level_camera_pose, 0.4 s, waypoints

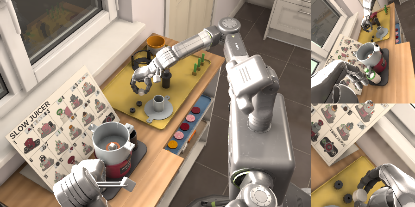R -56 1047 1034, 0 100 0, -97 0 23, 21, tips 15 30 124, 24 67 125, 6 66 125, -10 40 59, -21 40 53. L -146 804 430, 0 100 0, 7 0 -100, 30, tips 15 -25 124, 24 -69 125, 6 -69 125, -10 -40 66, -21 -39 60. Base. Camera 1957, 0 74 68, 100 0 0
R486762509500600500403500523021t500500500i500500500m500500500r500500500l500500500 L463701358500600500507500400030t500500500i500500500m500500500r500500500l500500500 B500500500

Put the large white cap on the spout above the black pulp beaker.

R481753485500600500406500535007t501517495i499492498m500491497r500501498l500501498 L464701358500600500507500400030t500500499m500499499r500500501
